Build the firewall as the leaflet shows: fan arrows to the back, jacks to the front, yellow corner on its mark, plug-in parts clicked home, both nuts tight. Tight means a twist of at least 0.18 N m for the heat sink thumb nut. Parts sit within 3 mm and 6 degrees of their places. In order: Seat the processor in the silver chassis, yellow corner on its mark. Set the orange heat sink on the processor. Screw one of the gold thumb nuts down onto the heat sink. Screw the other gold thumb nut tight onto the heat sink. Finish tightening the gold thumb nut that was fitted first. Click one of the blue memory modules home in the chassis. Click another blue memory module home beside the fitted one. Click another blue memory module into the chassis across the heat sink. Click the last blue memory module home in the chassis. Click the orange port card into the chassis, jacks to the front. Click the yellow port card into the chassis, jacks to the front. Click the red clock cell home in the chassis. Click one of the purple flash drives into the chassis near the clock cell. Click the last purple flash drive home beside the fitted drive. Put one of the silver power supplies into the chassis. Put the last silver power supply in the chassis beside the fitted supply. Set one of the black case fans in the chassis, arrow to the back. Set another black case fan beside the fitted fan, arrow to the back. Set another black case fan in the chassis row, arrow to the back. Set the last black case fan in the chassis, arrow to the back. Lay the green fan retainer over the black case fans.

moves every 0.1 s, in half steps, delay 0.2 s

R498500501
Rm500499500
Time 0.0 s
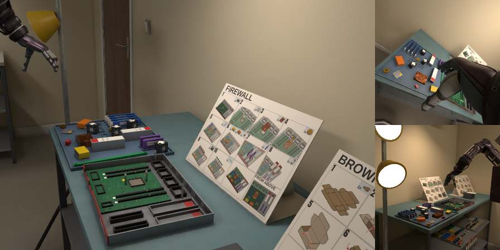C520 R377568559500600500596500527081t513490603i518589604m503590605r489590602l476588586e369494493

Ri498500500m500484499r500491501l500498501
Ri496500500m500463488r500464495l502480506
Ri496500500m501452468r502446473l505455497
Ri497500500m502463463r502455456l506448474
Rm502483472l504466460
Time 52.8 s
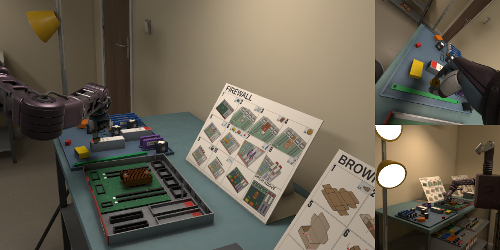C520 R432618525500600501483499599011t513523604i513556605m505538554r491536548l481535544e423569440

R567500411498486499500
R565502411498486499500
R566504413498486499500e496476493
R562506416498486499500e506460498
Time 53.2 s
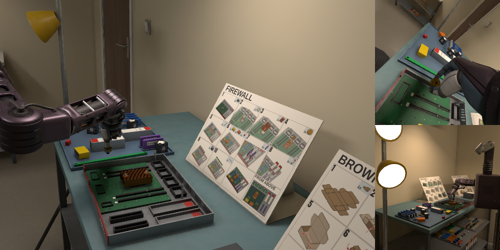C520 R445617506500600502473498596011t513523604i513556605m505538553r491536547l481535543e414574433

R558510424498488499500e511458503
R545516442498490499500e515468508
R531518463498492499500e516476510
R514514485t501510497i501490497e513484509
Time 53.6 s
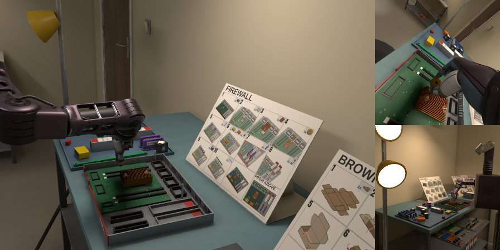C520 R457619489500600502465498594011t513523604i513556605m505538553r491536547l481535543e413569431

R505510496t501506498i501494498
Rt501505499i501495499m500500501r500499501l501500501
Rm500500502r500499502l501499502
hold
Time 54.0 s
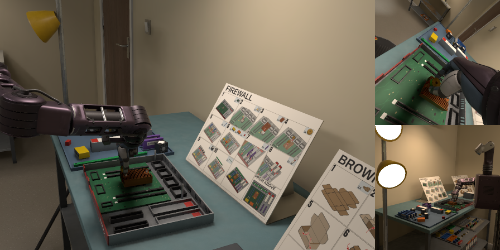C520 R460622486500600501463499593012t513523604i513556605m505538553r491536547l481535543e416565433

Ri500494499m500500502
hold
hold
hold
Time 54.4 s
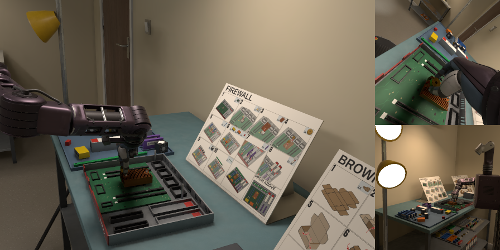C520 R460622486500600501463499593012t513523604i513557606m505537555r491535549l482534545e416565433

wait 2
R499502502498500501500
R499504504
R501508504
R501510502
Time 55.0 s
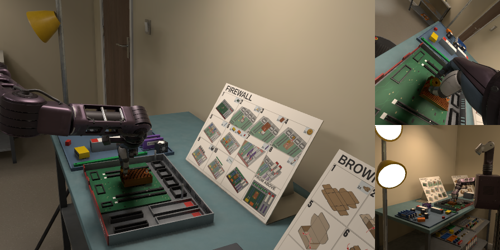C520 R460623486500600500462500593012t513523605i512557606m505537556r491535549l482534545e416565433

R498512501
R498508501
R499504502
R499502502499500498500
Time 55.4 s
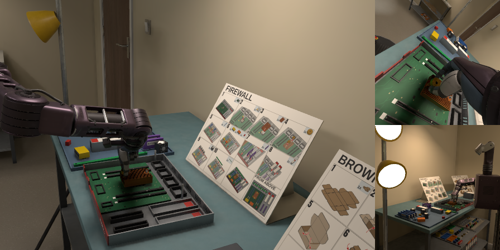C520 R460625486500600500462500593011t513524604i512557606m505537556r491535549l482534545e416565433

Rt499504499r500500501l500500501
Rt499505499i501493498
R500500500500504500500t499504499
R500500500500532500500i501494499
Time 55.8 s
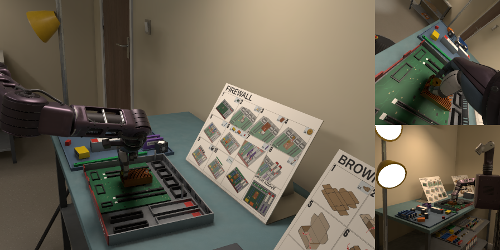C520 R460625486501600500462500593011t513524604i512557606m505537556r491535550l482534545e416565433

R498500501498564501500t499505499
R498500501498584501500t500506498i501492498r500500499l501500499
R498500501500590500500t501507498i501490497m500500499
R500500500499590498500t501507498i501489497m500500498r500500498l500501498e454472472
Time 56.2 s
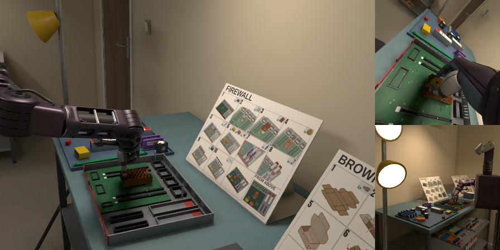C520 R460625486500600499490501599011t512524604i513557606m505537556r491535550l482534546e413565430

R500500500499590498500t501508498i501487497
R500498500499586498500t501509498m500500498r500501498
R498498501500578500500e489470497
R498498501500576500500t500508498l500500499e484506490
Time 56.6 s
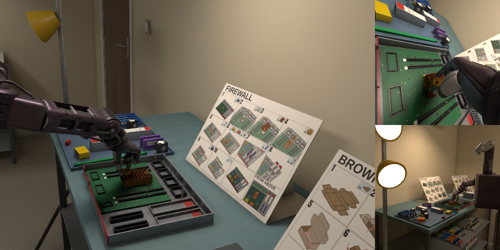C520 R460625486500600499550501587010t513525604i513558606m505537554r491535548l482535544e404559425

R499496498500582500500i502486496
R499494498499574498500
R499494498499544496500
hold
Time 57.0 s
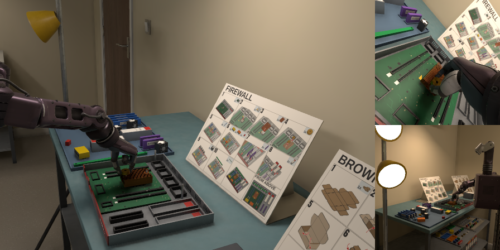C520 R460625487499600499587501549009t513526604i513558606m505537553r492536547l481535543e402558424

hold
hold
R499498496t500504499i500492498
R499500496t500501500i500499500
R500498494500500500500t500498500i500502500
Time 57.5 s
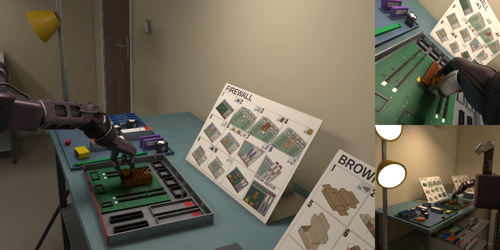C520 R460625487500600499592500538009t514526604i514557606m505537553r492536547l481535543e402560424

R502498493t499496500i500504500
R503498495t499491500i500506500m500500502r500500501l500500501
Rt499491500i500505499m500500505r500498503l500499503
Ri499502499m500499506r500498506l501499505
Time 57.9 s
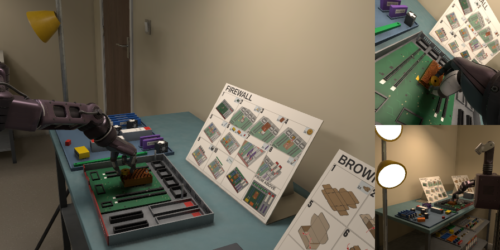C520 R461625486500600499592500538014t514523604i514561606m505537553r492536547l481535543e402560424

Rm500499506r500499503l501499503
Rt500499500m500500504r500500502
Rm500500503r500500502l500500501
Rm500500502
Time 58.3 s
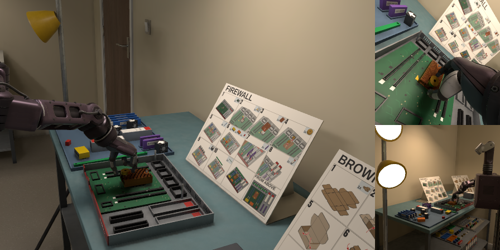C520 R461624486500600499592500538023t513515604i513564605m505536560r492534552l482534547e402560424

hold
R499498504r500500502l500500501
Rl500500501
Rl500500501
hold
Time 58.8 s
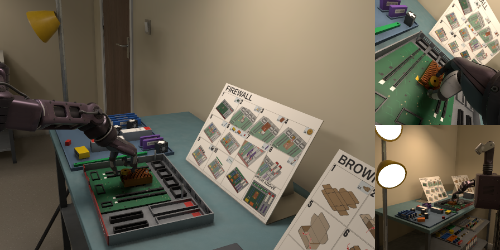C520 R461624486500600499592500538023t513515604i513564605m505536562r492534554l482533548e402560424

Rl501500501
R498500501
R495500497
R492500494r500499500l500499501e488506493
R489500493
R491500492
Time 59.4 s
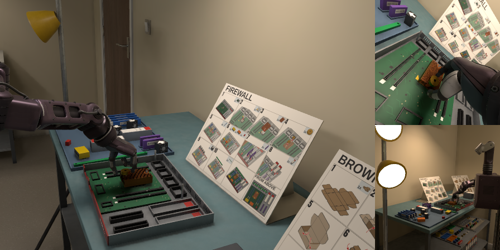C520 R460624485500600499592500538023t513515604i513564605m505536562r492534555l482533549e402560424

R491500492
R489500493i500498500
R489500493i500496500
R489500491
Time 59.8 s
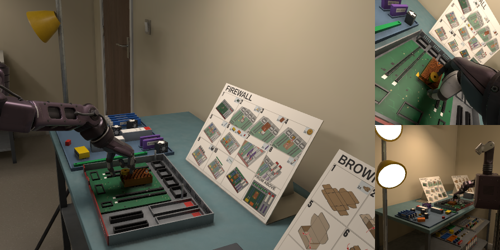C520 R459624483500600499592500538025t513515604i512567605m505536562r492533555l482532550e399560423

R489500491i501492500
R487500491i501491500
R488500495i502490500
R487498498i502490500
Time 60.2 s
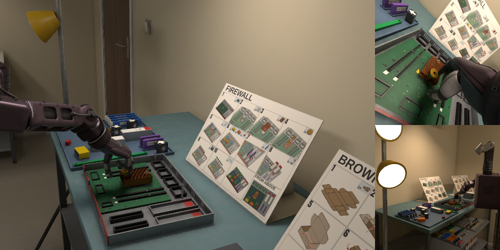C520 R457624481500600499593500538025t513515604i512568605m505536562r492533555l482532550e396559422

R485498500502500501500
R485500505
R486500508500500500500i501496499
R488500510i501499499
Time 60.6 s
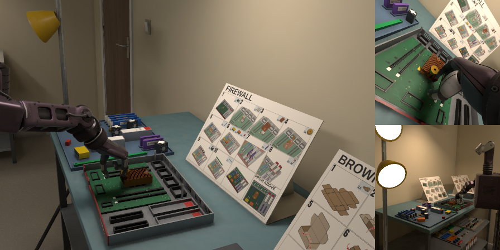C520 R455624480500600500593500537021t513515604i513560606m505536562r492533555l482532550e394559421

R490500509i500503500
R493500511i499505500
R493500512i499506501
R495500516i499507501
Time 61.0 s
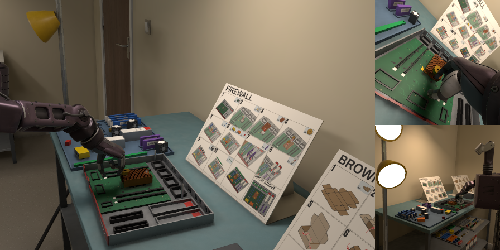C520 R453624481500600500593500538020t513515604i514558605m505536562r492533555l482532550e393559421

R497500518
R501500516i500507500
R503502516i500507500
R505502517i500508500
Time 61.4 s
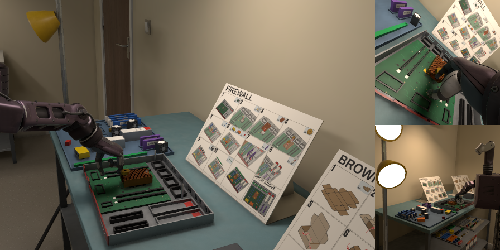C520 R451624484500600500593500537021t513515604i513560605m505536562r492533555l482532550e394560421

R507502517i500510501
R508502514i499510501
R510502512i499511501
R514500510
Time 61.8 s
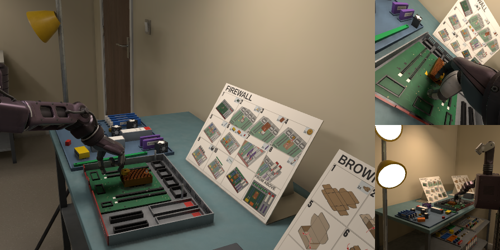C520 R452624486500600500593500538021t513515604i514560605m505536562r492533555l482532550e397561422

R514500506
R514500504i498507500
R513500502i498504499
R512500498i498502499
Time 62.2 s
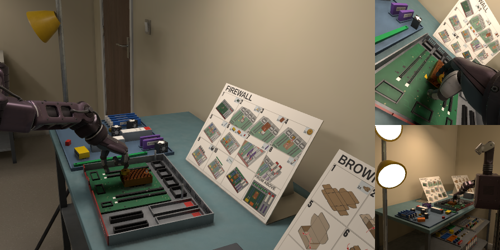C520 R454625488500600500593500538025t513515604i513568606m505536562r492533555l482532550e399561423

R511500497i499498500
R509500495i501494500
R506500494i501493500
R503500491i501493500
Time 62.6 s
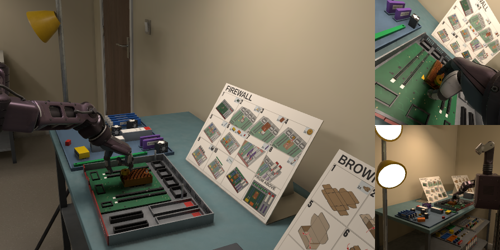C520 R457625487500600500593500538026t513515604i511570605m505536562r492533555l482532550e400561424

R502500487i501493500
R502500485i500493500
R498500486i500491499e488500493
R496500487i500490499e488506495
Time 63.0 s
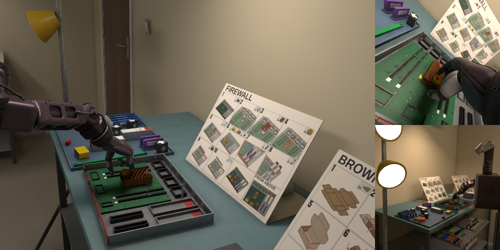C520 R458625485500600500593500538025t513515604i513568606m505536562r492533555l482532550e400560423

R494500487i500489499
R490500488i500489499
R487500491i501488499
R486500494
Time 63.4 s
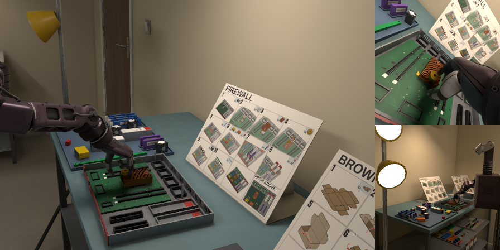C520 R458625483500600500593500538025t513515604i512567606m505536562r492533555l482532550e398560422

R486498496
R485498498i502491498
R484498501
R485500505i501498499
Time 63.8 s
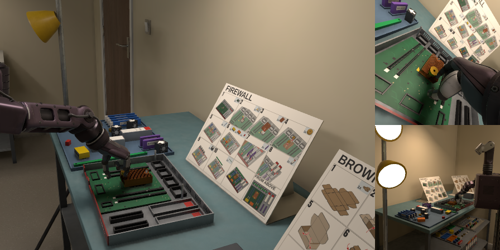C520 R456625480500600500593500537021t513515604i512560605m505536562r492533555l482532550e395560421

R489500505i500505501
R490500507i499507502
R490500509i499507501
R491500513i500506501
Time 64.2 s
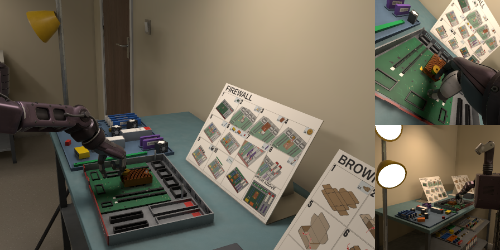C520 R453625481500600500593500538020t513515604i513558604m505536562r492533555l482532550e393560421

R493502517i500505500
R495500518i500505501
R497500518i500506501
R501502518i500507501
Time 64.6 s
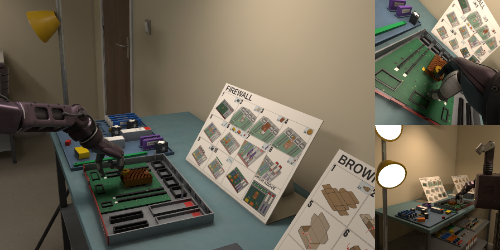C520 R452625482500600500593500537021t513515604i512560605m505536562r492533555l482532550e393560421

R503502518
R503502518i501509500
R507502517i500510500
R508502514
